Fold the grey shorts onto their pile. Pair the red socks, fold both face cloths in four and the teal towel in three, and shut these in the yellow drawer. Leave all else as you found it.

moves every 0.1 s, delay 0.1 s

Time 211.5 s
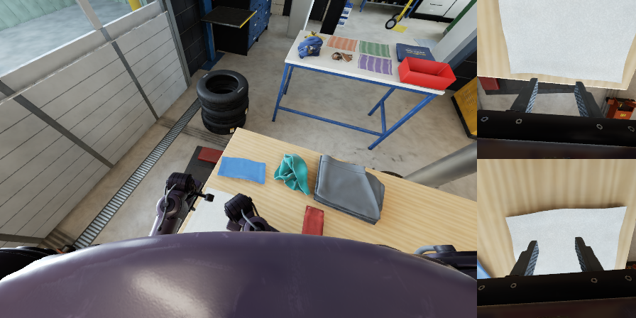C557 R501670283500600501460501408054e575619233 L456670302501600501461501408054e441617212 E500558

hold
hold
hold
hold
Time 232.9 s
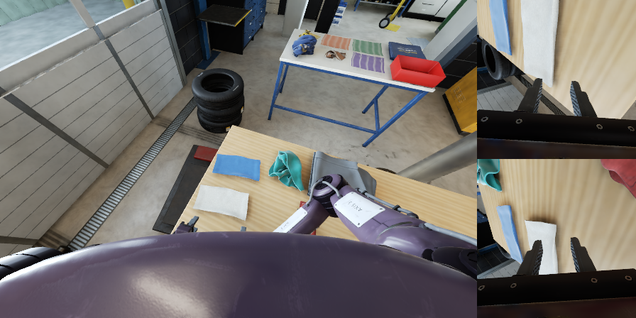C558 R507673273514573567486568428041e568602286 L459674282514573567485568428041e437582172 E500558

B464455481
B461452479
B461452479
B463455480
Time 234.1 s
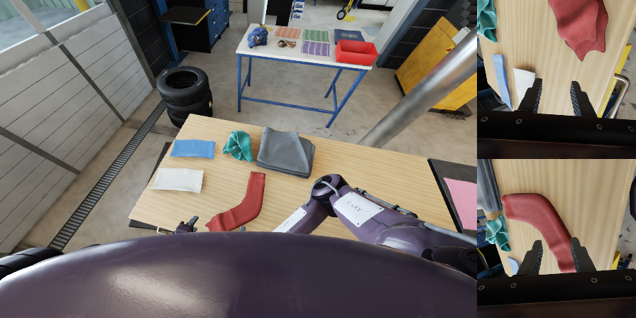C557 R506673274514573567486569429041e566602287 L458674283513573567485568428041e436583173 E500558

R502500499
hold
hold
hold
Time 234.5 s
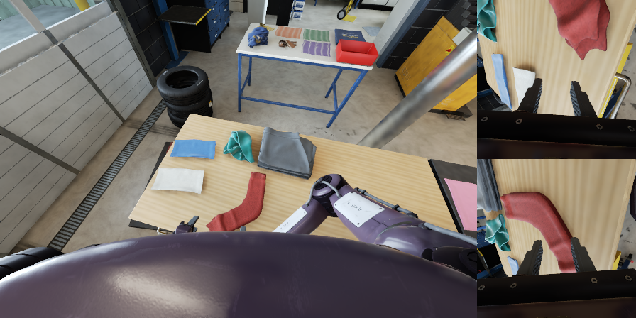C557 R506673274514573567486569429041e566602288 L458673284513573567485568428041e435583173 E500558

hold
R509496505499502502500 L496499494
R520491511498505504500 L492499489501500499500e468490502
R525490513497506504500 L491499487502500499500e432489514
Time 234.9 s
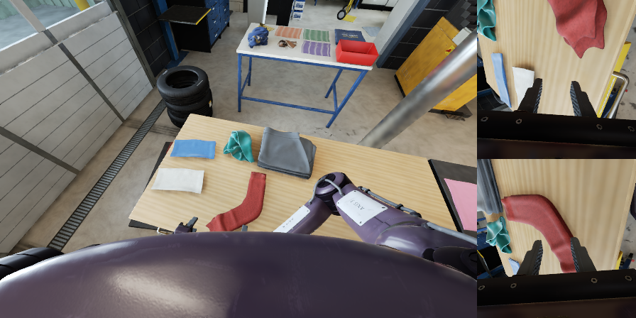C557 R510672276514574565481567428041e571600289 L456673281514573567485569429041e430581173 E500558

R523490513497506504500 L490499486502500499500e426488523
R522490513497506504500 L488499486502500499500e440487526
R526490515497507505503 L488499485502500499503e450487528
R534487518496510507500 L486499481503500498500e453486532
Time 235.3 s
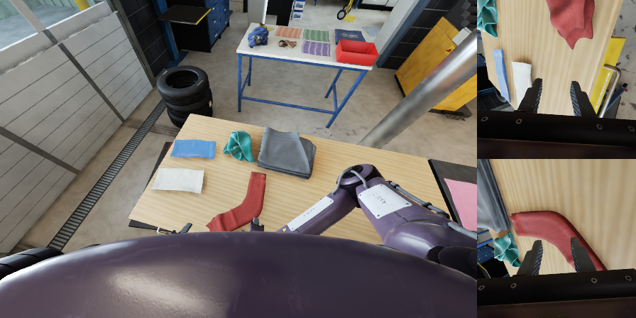C557 R521667283515579560470561427041e587592291 L451673275515570569486571431041e402575185 E500558

R539484521495511508505 L484499479503500498504e459485533
R540484521495511508500 L484499479503501498500e469487530
R534487518496511508500 L485499482504501499500e480491522
R525490513497509506500 L489499487503500499500e488494513
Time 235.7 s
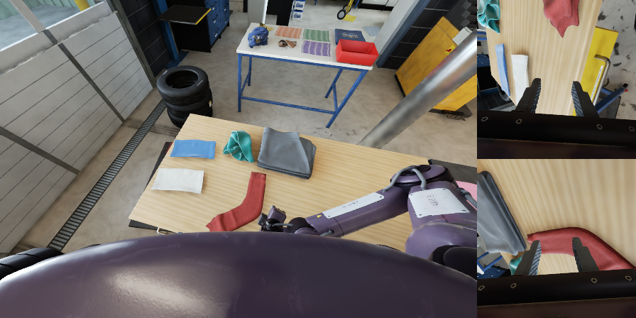C557 R537661292514585551450551430046e611581279 L443673266518566573488575435045e387569197 E500558

R519492509497506504500 L492499492502500499500e493496508
R515493509498505504500 L493499493e495497506
R513494509498505504504 L493499494502500499503e496498505
R511495507498504504500 L495500495e497499504
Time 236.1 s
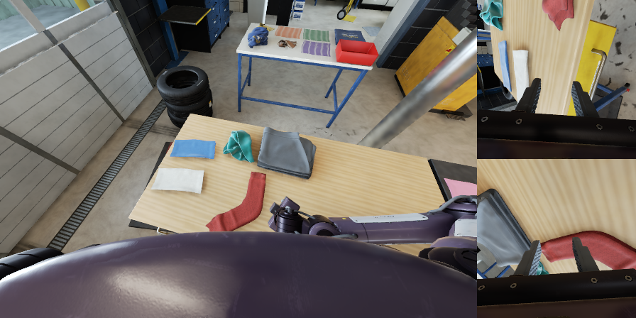C557 R544658296513588546441544432046e621582258 L440672264520564574489577437045e384567201 E500558

R510496506499504503500 L497500497e498499503
R506496506500503502500 L497500497501500500500e498498502
R508496506500503502500 L497499498e499499501
R508496507499503503500 L497499498501500499500e499501503
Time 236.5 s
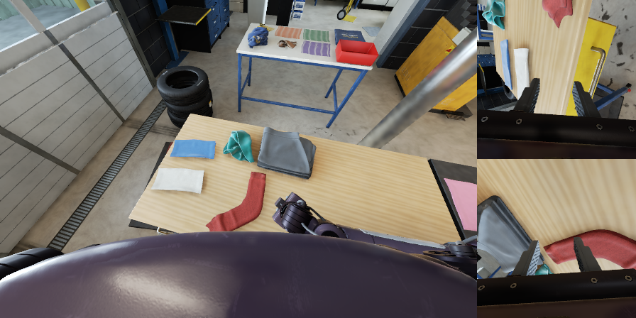C557 R548656298512589544436540435050e622587242 L439672263520563575490577438048e383567202 E500558

R508496505499503503500 L497499497e498500504
R512496505499505502500e479519454 L496500496501500499500e498500504
R516494510500507504500e464524444 L494501497502500500500e498501503
R519493511501510505500e449524437 L492501498e498501502
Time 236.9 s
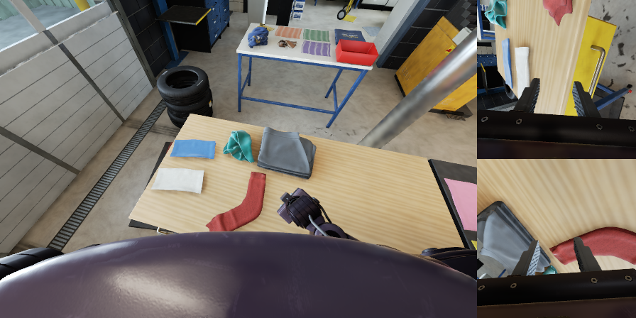C557 R553654302509591541428534440050e610597217 L436672262521561576490579439048e382567204 E500558

R521493512501511506503e438521444 L492503497502501500500e499502504
R522492513501512507500e428520457 L492505498503501500500e499506505
R523492514501513507504e420520473 L491508499503501500500e500508505
R524491514502514507500e414519491 L491511499503501501500e502510504
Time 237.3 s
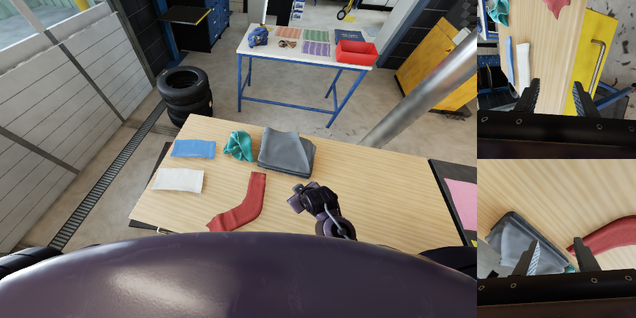C557 R562651307508591540416528453051e577607197 L433675261522558578490581443048e382569206 E500558

R520493512501512507500e425515505 L493512498502500501500e503511503
R511497506500507504500e461507507 L496507499501500500500
R505499502e491503504
Re500502502
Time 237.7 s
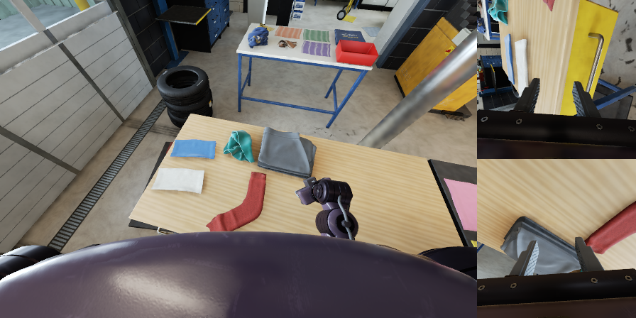C557 R567649310506591540410522463054e555611199 L431678260522557579489582444048e383572206 E500558

Re503503503
hold
Re498504507
Re496505509
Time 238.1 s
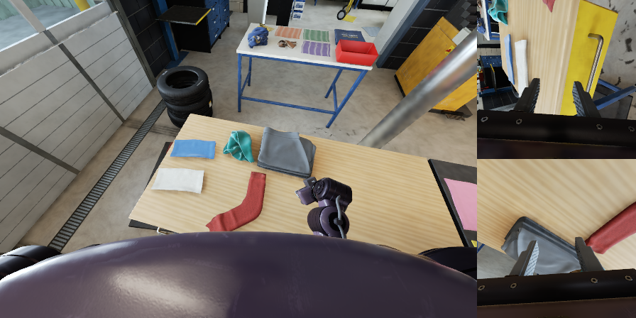C557 R567649310506591540410522463054e555611200 L431678260522557579489582444048e383572207 E500558

Re491507514
Re487509518
R500500500500501501503e489508516 L500500500
R508498504500506503500e487510520 L497507500502500500500e502507501
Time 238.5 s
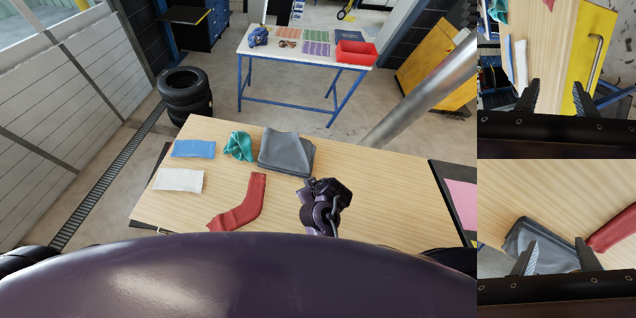C557 R567649310506591541409522464054e551614205 L431678260522557579489582444048e383572207 E500558

R516495509501510506500e487510524 L494513499503500501500e505513501
R513496507500508505500e493508518 L497510500e504510501
R506499502e501505510 L500503499
R503500499500501500500e503503507 L501500499
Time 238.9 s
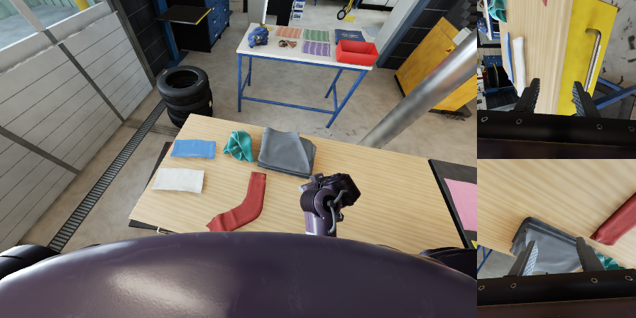C557 R572648313504591541405516473057e547616213 L429682260521555581489584446048e384576207 E500558

R506498502500505503500 L498507499501501500500
R513496507501510507500 L495516499502501500500
R516495510501513508503 L494521500503501500500
R515496509501514509500 L493522501503501500500
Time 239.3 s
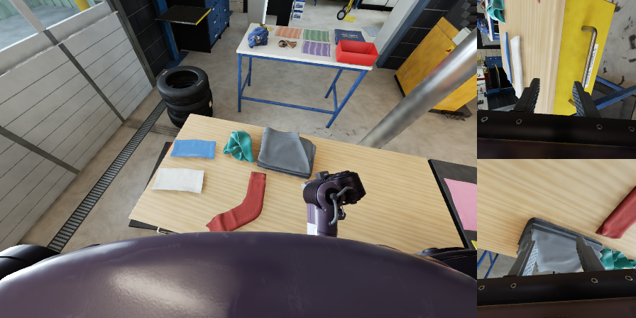C557 R577646316502591542401507489057e547618220 L426689260523552582488586450048e388580205 E500558

R514497507501512507500 L495519501502501501500
R509498505501509505500 L497515500502500501500
R505498502500505503500 L498509500
hold
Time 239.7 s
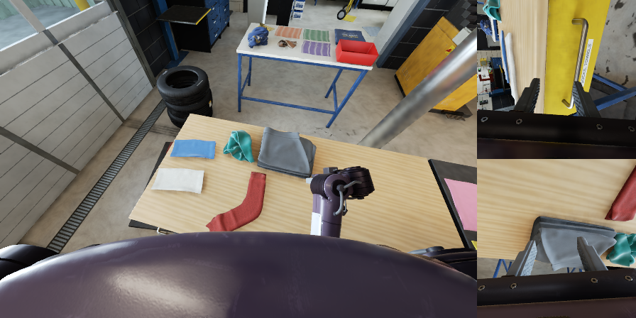C557 R580645318500591542400500500060e547620225 L425695261523550584487587452048e393586203 E500558

hold
L501499499
hold
R501503499e496503501 L501503499e499503501
R501510499e496510502 L501510499e499510501
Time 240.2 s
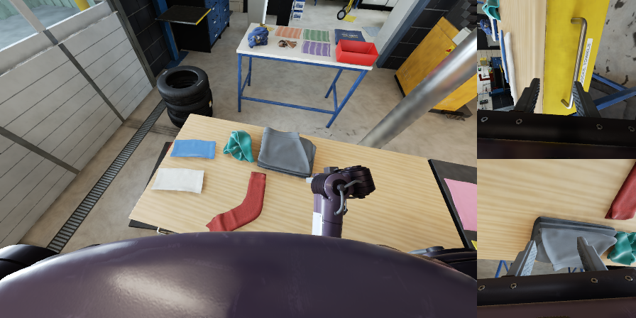C557 R580645318500591542400500500060e547620225 L425695261523550584487587452048e393587204 E500558

R501518500e493516503 L500518500e501518500
R501500499e504502499 L501499500e499500500
Re504492499 L501489500e499491500
L501496498
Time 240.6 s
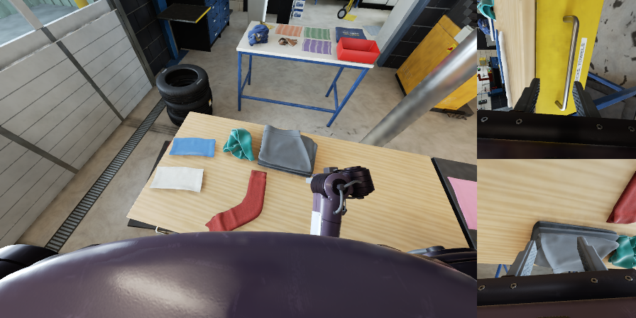C557 R580644318500591542400500500060e548619225 L425695261523550584487587452048e393586203 E500558

hold
hold
L500500500
L501505500
